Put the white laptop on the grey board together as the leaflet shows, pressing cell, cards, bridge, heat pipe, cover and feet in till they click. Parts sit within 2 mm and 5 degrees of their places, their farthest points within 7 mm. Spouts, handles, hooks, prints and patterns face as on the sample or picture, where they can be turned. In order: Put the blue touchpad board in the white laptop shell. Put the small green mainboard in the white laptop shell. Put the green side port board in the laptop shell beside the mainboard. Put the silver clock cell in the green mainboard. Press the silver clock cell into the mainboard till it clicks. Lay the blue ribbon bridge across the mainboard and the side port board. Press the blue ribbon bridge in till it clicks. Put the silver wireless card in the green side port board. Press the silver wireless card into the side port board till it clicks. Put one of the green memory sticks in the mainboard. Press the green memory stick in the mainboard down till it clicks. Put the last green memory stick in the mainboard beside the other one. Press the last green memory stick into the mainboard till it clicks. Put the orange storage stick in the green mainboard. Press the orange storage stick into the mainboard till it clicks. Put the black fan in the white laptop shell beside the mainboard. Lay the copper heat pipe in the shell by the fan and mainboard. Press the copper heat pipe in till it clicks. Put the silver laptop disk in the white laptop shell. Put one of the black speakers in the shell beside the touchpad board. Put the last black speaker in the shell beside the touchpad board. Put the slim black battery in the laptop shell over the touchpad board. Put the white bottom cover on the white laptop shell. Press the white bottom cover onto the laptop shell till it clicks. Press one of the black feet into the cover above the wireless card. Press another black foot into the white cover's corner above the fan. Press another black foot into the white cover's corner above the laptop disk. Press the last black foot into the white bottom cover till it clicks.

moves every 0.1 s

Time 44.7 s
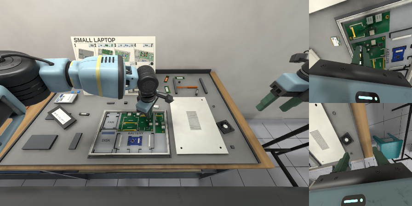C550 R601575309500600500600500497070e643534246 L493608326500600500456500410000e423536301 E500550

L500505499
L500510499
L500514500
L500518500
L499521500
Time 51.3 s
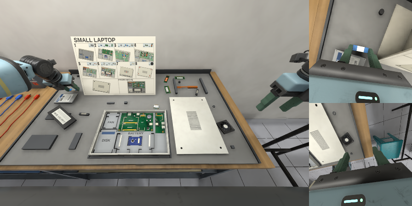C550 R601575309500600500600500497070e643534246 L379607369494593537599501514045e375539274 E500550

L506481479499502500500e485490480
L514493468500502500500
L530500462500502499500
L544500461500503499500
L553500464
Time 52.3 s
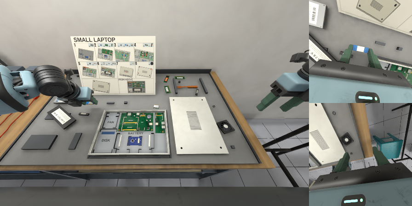C550 R601574309500600499600500497070e643534246 L423600338497592538600501507045e369534266 E500550

L561500479499502500500e524497530
L561500480e530497533
L561503480e535500535
L561500482500501500500e540498535
L562500482e547498535
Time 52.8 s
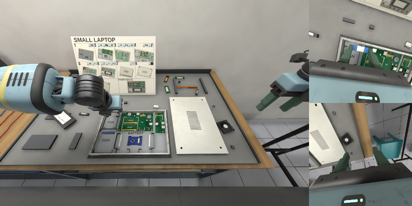C550 R601575309500600500600500497070e643534246 L456601328497592538600501505045e387533285 E500550

L562501482500501499500e551500532
L561501483500501500500e554502529
L561500484e557502525
L555503485500501500500e553505519
L547503488e546504512
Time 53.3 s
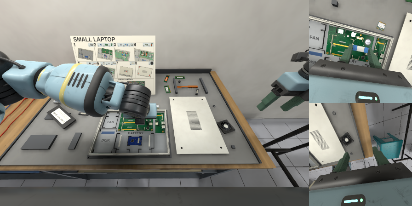C550 R601574309500600500600500497070e642534246 L489600319497592538600502504045e416533299 E500550

L532509492500501499500e531507507
L518511496
L507511498
L502504500
hold
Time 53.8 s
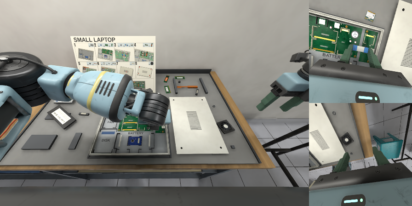C550 R601574309500600500600500497070e643534246 L499605317498592538600501503045e426537302 E500550

hold
hold
L499500500
L498500499
L498501498
L498502498
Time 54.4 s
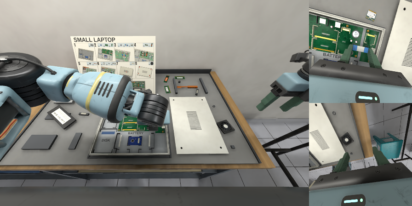C550 R601574309500600500600500497070e643534246 L498606316498592538600501503045e425537302 E500550

L499504499
L499506500
L500507500
L500507500
L500505500
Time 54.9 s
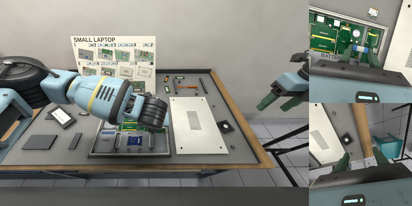C550 R601574309500600500600500497070e643534246 L498609316498592539600501503045e425539302 E500550

L500503500
L500503500
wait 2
L500502500
L500501500500500500510
L500501500500500500503
hold
L500499500
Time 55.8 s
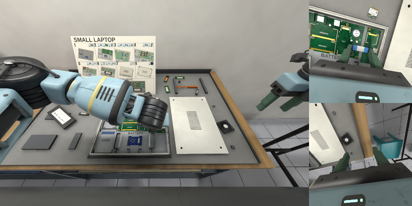C550 R601574309500600500600500497070e643534246 L498609316498592539600501503048e425539302 E500550

L500498500
L500496501499500500500
L500496500498500500460
L500498501492500500460
L500499502486500500466
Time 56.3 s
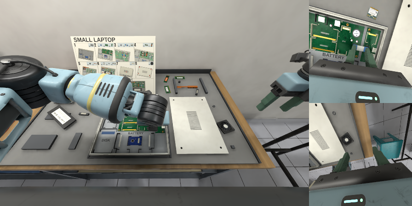C550 R601574309500600500600500497070e643534246 L498607316498594534600501503020e424539301 E500550

L500500502481500499500
L500500501478500499500e499504500
L500500501482500499500
L501500501489500500500
L500504500494500500500
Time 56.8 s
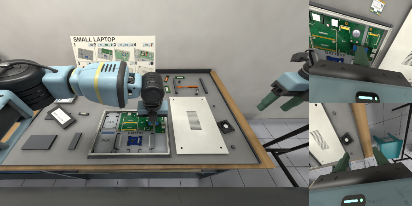C550 R601574309500600500600500497070e643534246 L498607317500600502600500503000e424541301 E500550

L500509500498500500500
L499514500
L500517500
L499520500
L499522500
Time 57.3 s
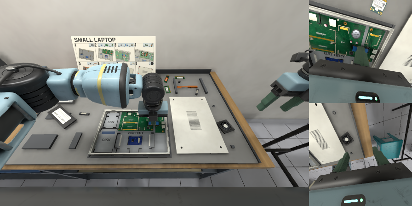C550 R601574309500600500600500497070e643534247 L498609317500600501600500503000e424543302 E500550

hold
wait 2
L499517500
L499510500
L499495500
L499480500e500486500
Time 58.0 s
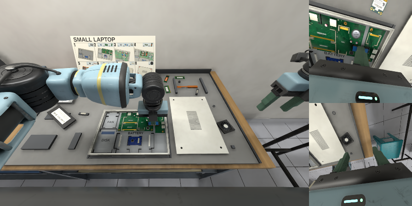C550 R601574309500600499600500497070e643534246 L498608316499600500600501503000e424542301 E500550

L500474502501504500500
L501480504501509500522
L502490511500519500500
L503496517500529500500
L503500521500538500500
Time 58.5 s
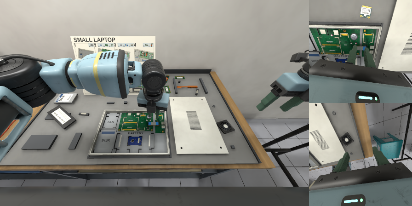C550 R601574309500600500600500497070e643534246 L498600320500600500598500481022e425538302 E500550

L503500524500544500500e509500501
L503500526500546500500e510499501
L503499526501547500500e511500501
L503500525501547501500e513502501
L504500525501546501500e515502501
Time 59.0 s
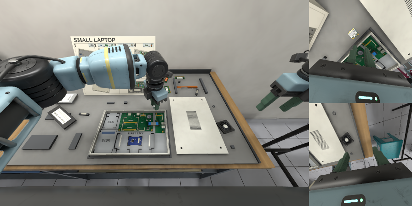C550 R601575309500600500600500497070e643534246 L500600335500600500545500411022e431539302 E500550

L503502523500542500500e514503501
L502503520500536500500
L501507513501525500500
L501510507501515500500
L500508503
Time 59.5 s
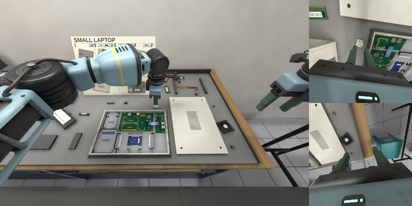C550 R601575309500600500600500497070e643534246 L501602343500600500492500400022e436542303 E500550

L501505501
L500502500500500500500
hold
L500500500
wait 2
L500502500
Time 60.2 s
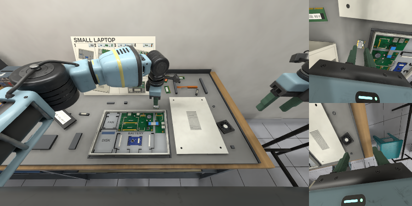C550 R601575309500600500600500497070e643534246 L501604344500600500489500401022e437542302 E500550

L501504500
L501509501
L501514501
L500518500
L500517500500501500500
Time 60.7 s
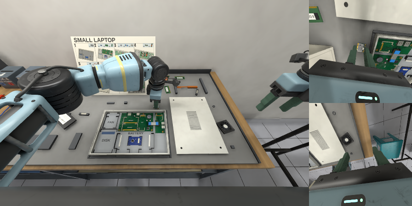C550 R601575309500600500600500497070e643534246 L502609344500600500489500401022e438546302 E500550

L500512500
L500507500
hold
hold
hold
L500502500500500500497
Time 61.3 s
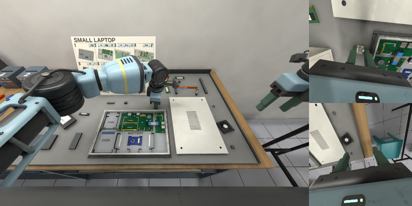C550 R601575309500600500600500497070e643534246 L502612344500600500488500401022e438548302 E500550

L500502500500500500496
hold
L500502500500500500497
hold
L500502500500500500497
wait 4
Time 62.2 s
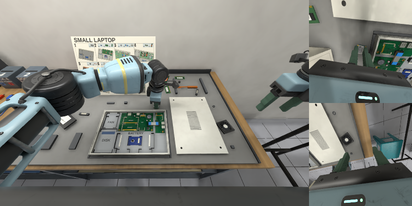C550 R601575309500600500600500497070e643534246 L502612344500600500488500401015e438548302 E500550

L500493500
L500483499500499500500e498487501
L501473494500498500500
L503472485500497500500
L506484471500494500500
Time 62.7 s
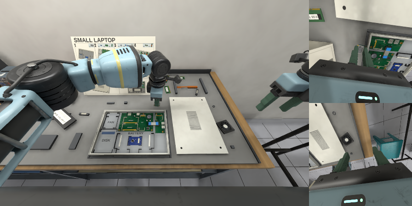C550 R601575309500600500600500497070e643534246 L503602339500600500492500400014e436542303 E500550

L507499460500492500500
L506508464500492500500e493501500
L504511476499495500500
L502509489499498500500
L501505497
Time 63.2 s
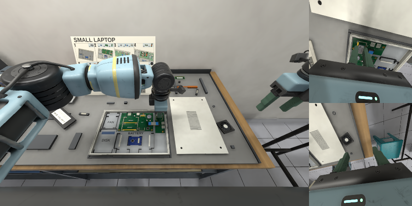C550 R601575309500600499600500497070e643534246 L505605326499600500502500400015e433542302 E500550

hold
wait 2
L500501500
L499502500
L499504500
L499506500
